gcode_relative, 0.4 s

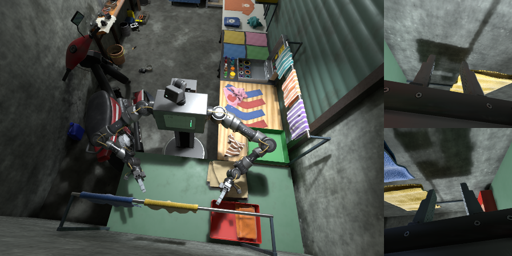R 581 -190 1041, 84 53 7, 9 -1 -100, 44. L 614 297 1080, 88 -46 4, -6 -2 100, 45. Base. Camera 769 123 2278, -48 -3 -88, -9 100 2

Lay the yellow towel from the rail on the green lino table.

T1 G91 G1 X13.3 Y35.8 Z22.8 A-0.5 B-14.0 C1.4 S44.4
T2 G91 G1 X-0.5 Y-50.0 Z6.7 A0.7 B-15.4 C-2.8 S45.0
